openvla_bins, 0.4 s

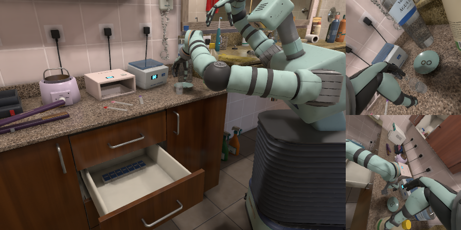R 202 -391 934, 1 91 41, -100 -3 9, 81, tips 13 -10 103, 18 89 104, 3 90 105. L 36 -186 1049, -3 91 42, 58 35 -73, 58, tips 12 -4 105, 18 -75 106, 4 -75 105. Camera 673, -1 -91 -41

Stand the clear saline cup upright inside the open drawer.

128 128 128 128 128 128 255 128 128 128 128 128 128 128 128 128 126 137 142 127 134 125 184 128 128 128 128 128 128 128 128 128
